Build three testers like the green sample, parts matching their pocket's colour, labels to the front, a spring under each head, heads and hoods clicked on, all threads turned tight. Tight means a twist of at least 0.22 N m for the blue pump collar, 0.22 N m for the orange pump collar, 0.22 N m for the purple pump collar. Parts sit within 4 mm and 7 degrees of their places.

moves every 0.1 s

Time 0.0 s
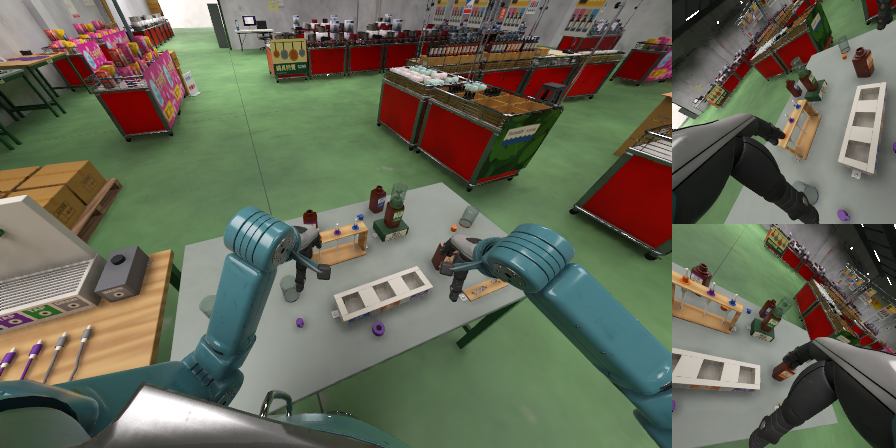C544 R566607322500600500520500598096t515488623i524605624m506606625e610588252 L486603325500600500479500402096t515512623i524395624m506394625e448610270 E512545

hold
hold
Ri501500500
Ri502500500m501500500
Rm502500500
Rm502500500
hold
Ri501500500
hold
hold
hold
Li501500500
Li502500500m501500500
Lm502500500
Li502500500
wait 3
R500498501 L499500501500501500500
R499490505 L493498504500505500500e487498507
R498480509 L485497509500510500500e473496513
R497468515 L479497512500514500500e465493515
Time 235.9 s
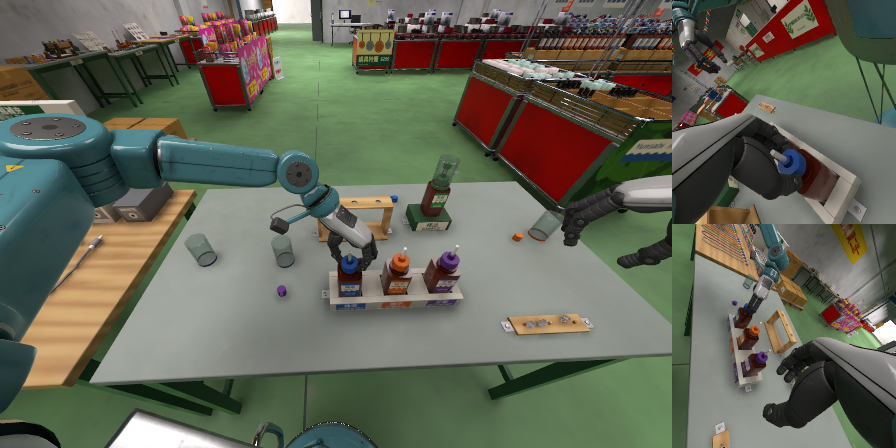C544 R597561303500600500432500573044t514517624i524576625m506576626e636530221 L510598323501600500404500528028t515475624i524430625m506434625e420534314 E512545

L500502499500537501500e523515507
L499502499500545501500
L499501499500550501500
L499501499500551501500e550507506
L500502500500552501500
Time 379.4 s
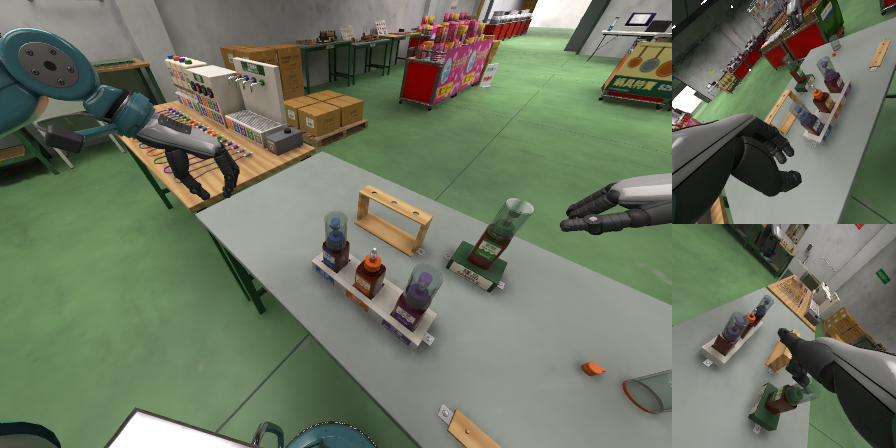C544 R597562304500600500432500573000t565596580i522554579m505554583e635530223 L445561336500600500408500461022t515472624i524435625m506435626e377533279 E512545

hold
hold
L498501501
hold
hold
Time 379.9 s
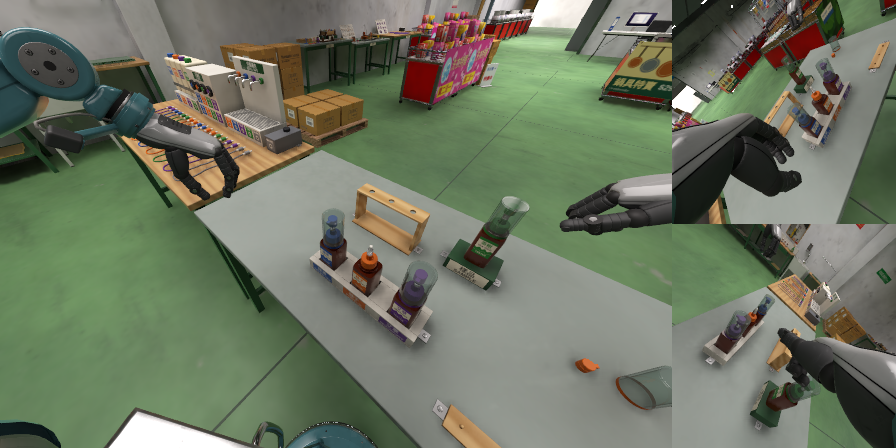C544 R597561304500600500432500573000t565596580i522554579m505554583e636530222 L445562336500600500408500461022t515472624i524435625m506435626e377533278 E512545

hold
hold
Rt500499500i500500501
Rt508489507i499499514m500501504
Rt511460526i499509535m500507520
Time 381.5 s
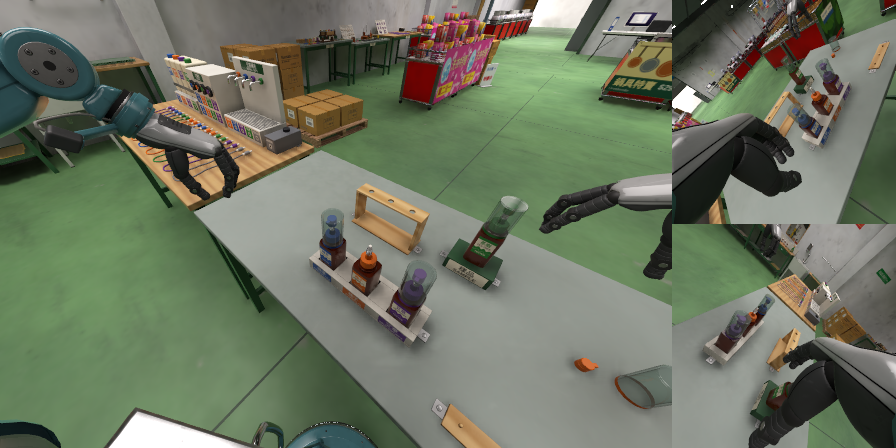C544 R597562304500600500431500572096t515488623i524605624m506606625e636530222 L445562336500600500408500461022t515472624i524435625m506435626e377533278 E512545

R509513494500486500500t500510501i500486501m500490500
R511517493500483500500t500513501i500485501m500488500
R511517493500482500500t500513500i500487500m500488500
R511517493500481500500t500512500i500488500m500488500
R511517493500481500500t500513500i500488500m500488500
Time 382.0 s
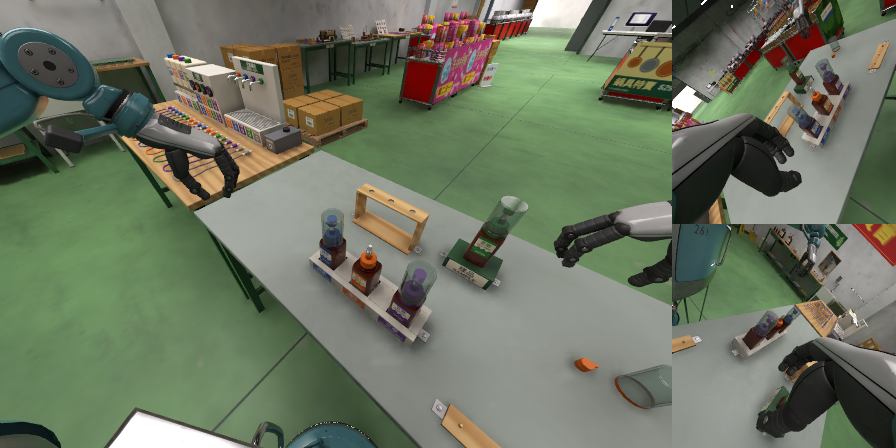C544 R603571300500600500411500546065t515506624i524583625m506588625e636533222 L445562336500600500408500461022t515472624i524435625m506435626e377533278 E512545

R511518493500481500500t500514500i500488500m500488500
R512518493500482500500t500512500i500489500m500488500
R512517493500482499500t500510500i500495500m500488500
R511517493500481499500t500499500i500499500m500499500
R511517493499481500500t500506499i499495499m500497499
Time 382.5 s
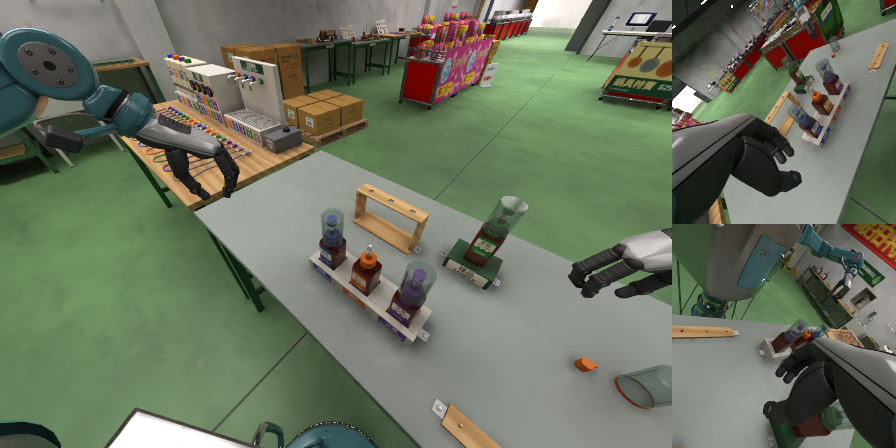C544 R608579297500600501401500516038t515520624i524572625m506573625e636535226 L445562336500600500408500461022t515472624i524435625m506435626e377533278 E512545

R511517493499482500500t500502500i500498500m500497500
R511517493500482500500t500504500e499498510
R511518493500481499500t500503500i500499500m500498500e498499510
R511517493500481499500t501512498i499494499m500495499
R511518493500482500500t500502500i500499500m500499500
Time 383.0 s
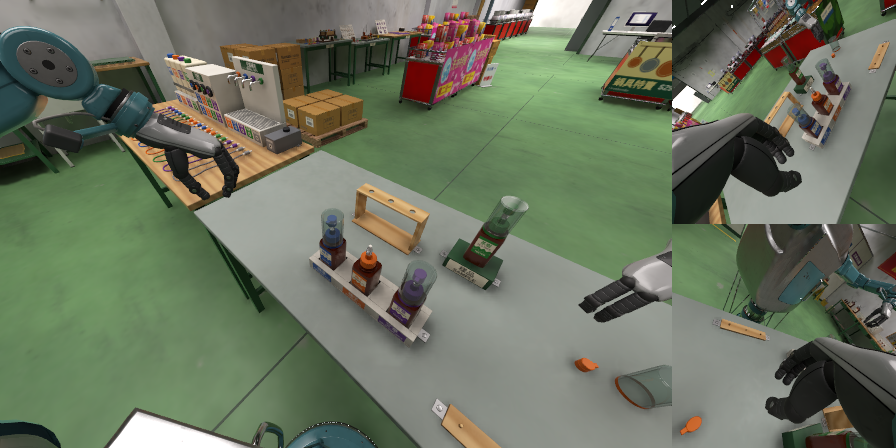C544 R615590292500600500402500478025t516528623i523566625m506569625e635535232 L445561336500600500408500461022t515472624i524435625m506435626e377533278 E512545

R511518493500482500500t499498500i500502500
R510518493500482500500t499494501i501504501
R510518494500482499500m500501500
R511518494500482499500
R511518493500481500500
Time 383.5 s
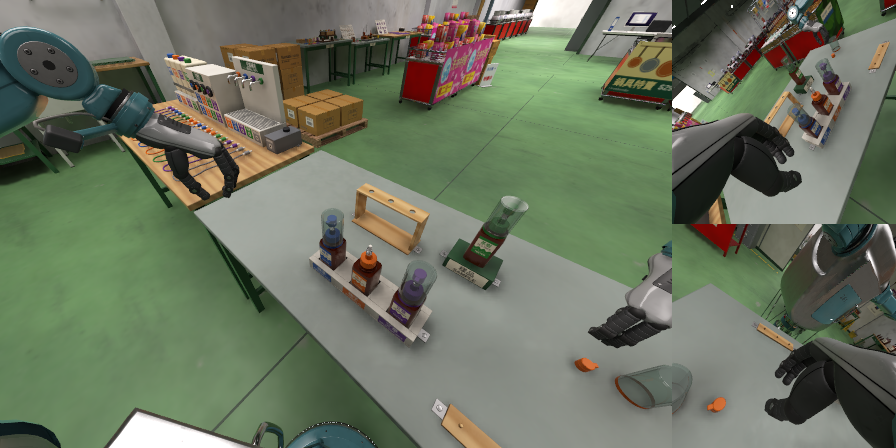C544 R621600289500600500416500446032t515523624i524570626m506570625e634538237 L445561336500600500408500461022t515472624i524435625m506435626e377533278 E512545

R510518493500481500500
R510518494500482499500
R510518494500482499500
R510518494500482500500e497501509
R510518494500482500500
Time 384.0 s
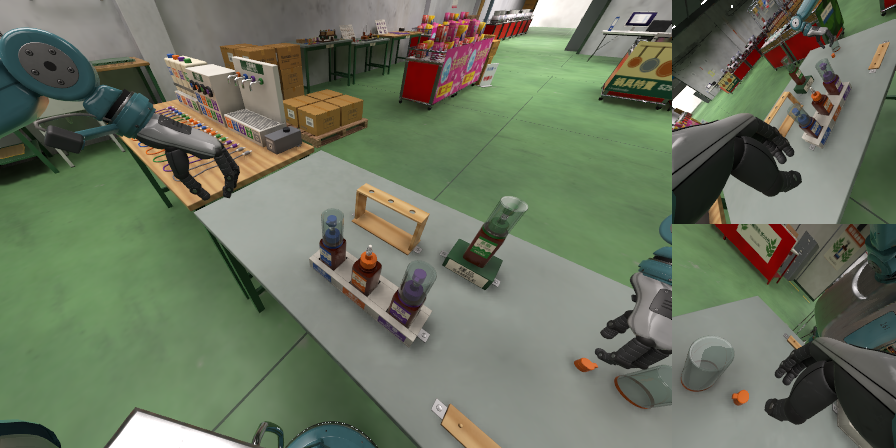C544 R627610285500600500439500421032t515523624i524570626m506570625e633541241 L445562336500600500408500461022t515472624i524435625m506435626e377534278 E512545

R509518494500481500500
R509519494500482500500
R508519496500483499500
R505517497500485499500
R502510498500491500500
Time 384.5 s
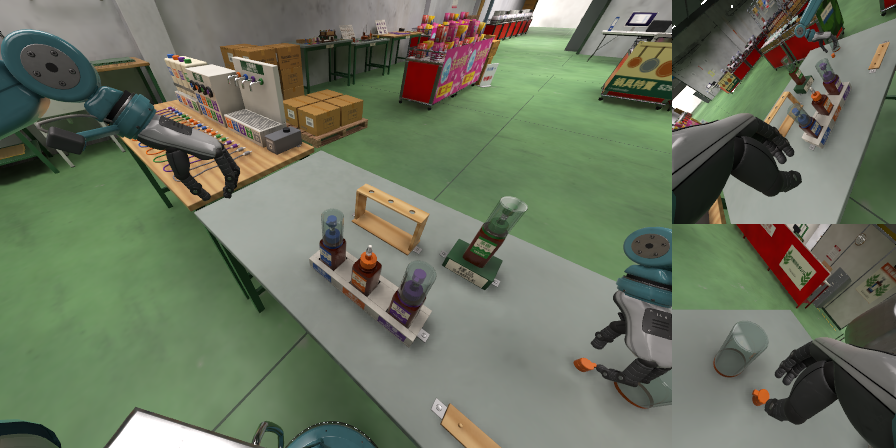C544 R630619283500600500464500407032t515523624i524570626m506570625e631544244 L445562336500600500408500461022t515472624i524435625m506435626e377533278 E512545

R501503499500497500500
hold
hold
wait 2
R500504500500502500500
R500509501500504500500
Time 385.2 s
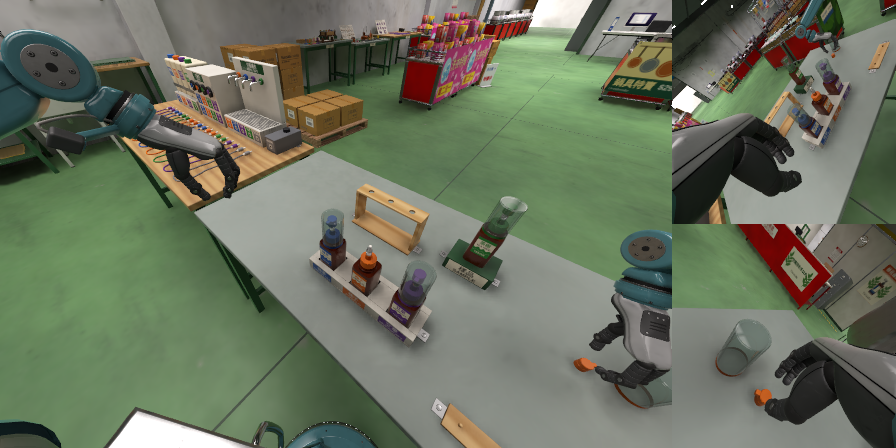C544 R631621283500600500465500406032t515523624i524570626m506570625e631544245 L445562336500600500408500461022t515472624i524435625m506435626e377533278 E512545

R500514501501505500500
R500517501501505500500
R500517501500504500500
R500515500
R500510500
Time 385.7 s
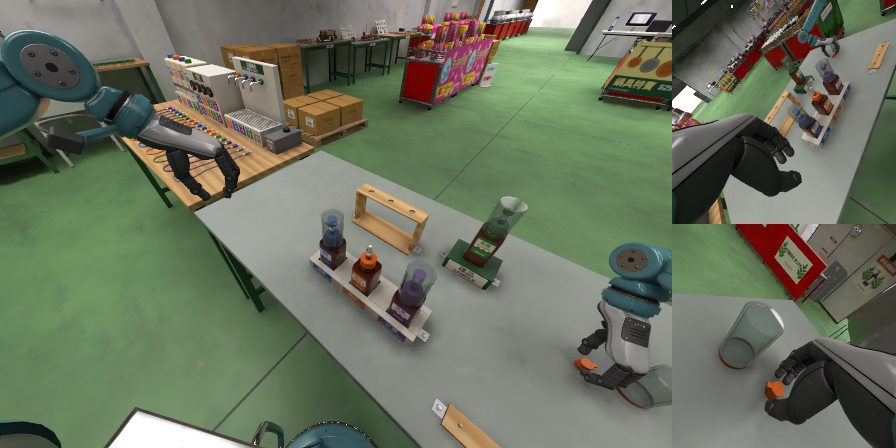C544 R631629283500600500459500409032t515523624i524570626m506570625e630548247 L445562336500600500408500461022t515472624i524435625m506435626e377533278 E512545

R500506500
R500503500
hold
hold
Rt500505500i500494500m500495500
hold
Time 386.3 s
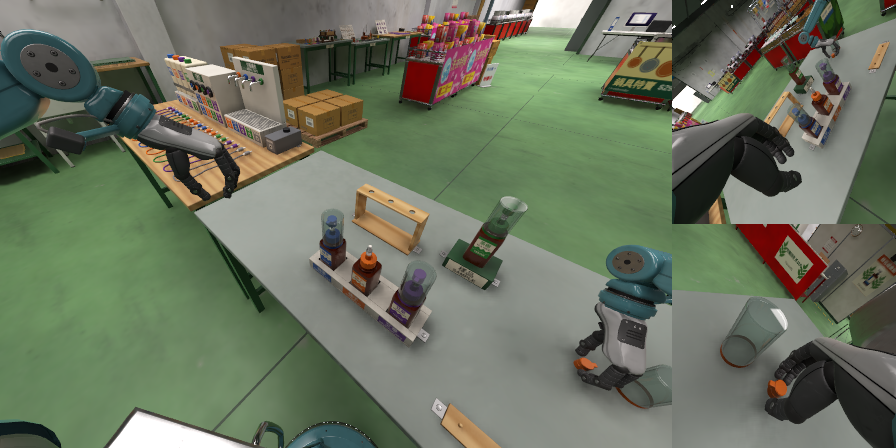C544 R631630283500600500459500409027t515525624i524567626m506568625e630549247 L445562336500600500408500461022t515472624i524435625m506435626e377533278 E512545

Rt500505500i500493499
Rt500504500i500493499m500495500
Rt500504500i500494500m500495500
Rt500504500m500495500
Rt500499500i499501500m500495500
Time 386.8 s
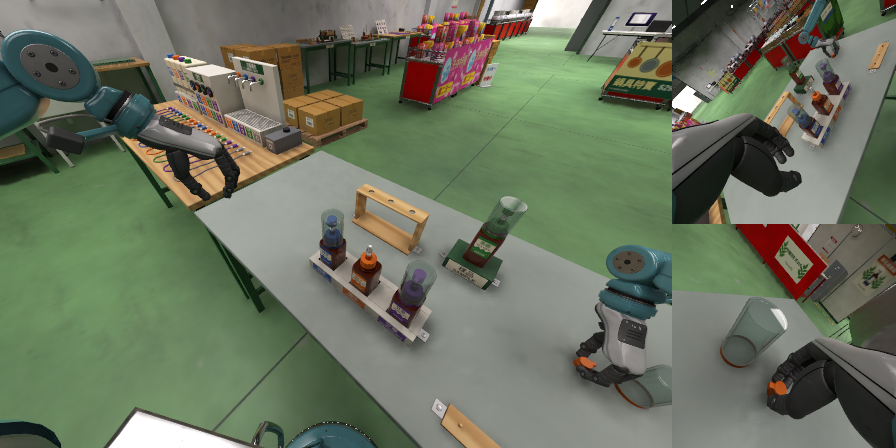C544 R631630283500600500459500409016t515530625i524560626m506561625e630549247 L445562336500600500408500461022t515472624i524435625m506435626e377533278 E512545

Rt500504499i499497499m500499499
Rt501513497i499494498m500496498
Rt501517495i499492498m500495497
R500497500
R500492500i498491497m499493497
